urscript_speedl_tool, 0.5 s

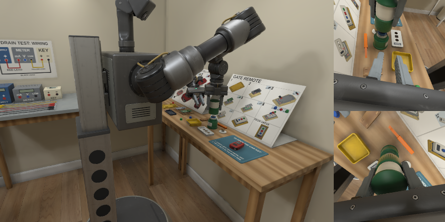R 254 297 952, 0 100 0, 100 0 -6, 51. L 201 309 1066, 18 50 -85, -98 0 -20, 24. Base. Camera 412, 1 32 95, 100 -2 0

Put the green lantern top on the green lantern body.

speedl(in_tool([-0.001, 0.003, 0.059, 0.02, 0.00, 0.00]), a=5) # right
rq_move(158) # right
speedl(in_tool([0.000, 0.000, 0.000, 0.00, 0.00, 0.00]), a=5) # left
rq_move(199) # left
set_base([0.000, 0.000, 0.000])
